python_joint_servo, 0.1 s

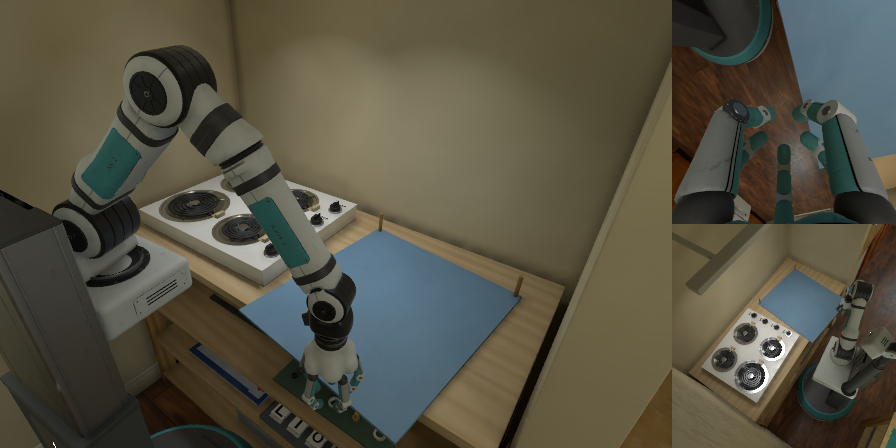R joints 77 34 114 0 32 6, 170 -465 56, 0 0 -100, 11 -99 0, 44, tips 0 -30 147, 28 -10 146, 17 24 147, -17 24 147, -29 -9 146. Torso joints 773. Base. Camera -275 -738 761, 74 44 -51, 52 -85 2
arm.servo_j([1.339, 0.595, 1.987, 0.008, 0.561, 0.112])
arm.gripper.move(0.044)
arm.move_thumb(0.000, -0.030, 0.147)
arm.move_index(0.028, -0.010, 0.146)
arm.move_middle(0.017, 0.024, 0.147)
arm.move_ring(-0.017, 0.024, 0.147)
arm.move_little(-0.029, -0.009, 0.146)
torso.move(0.773)
base.move(0.000, 0.000, 0.000)

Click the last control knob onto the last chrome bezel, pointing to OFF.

arm.servo_j([1.379, 0.626, 1.943, -0.004, 0.571, 0.087])
arm.move_index(0.029, -0.009, 0.147)
arm.move_middle(0.018, 0.025, 0.146)
arm.move_little(-0.028, -0.009, 0.146)
